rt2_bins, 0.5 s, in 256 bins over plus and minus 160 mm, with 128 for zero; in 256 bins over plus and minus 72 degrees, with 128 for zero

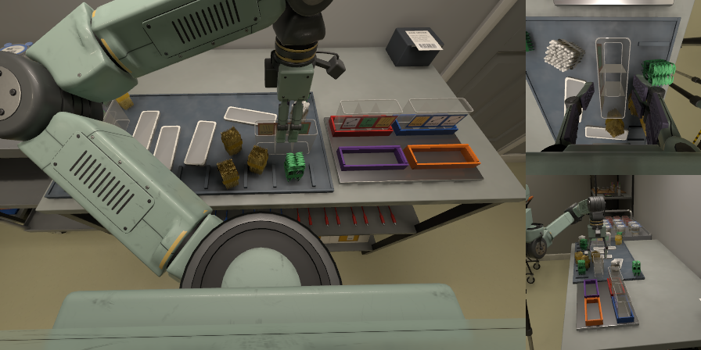R 547 -57 100, 0 0 -100, -100 0 0, 63. Base. Head -1 60. Camera 223 -1 432, 50 -1 -87, -2 -100 0

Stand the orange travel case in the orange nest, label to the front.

0 128 128 114 128 128 128 163 128 128 128 128 128
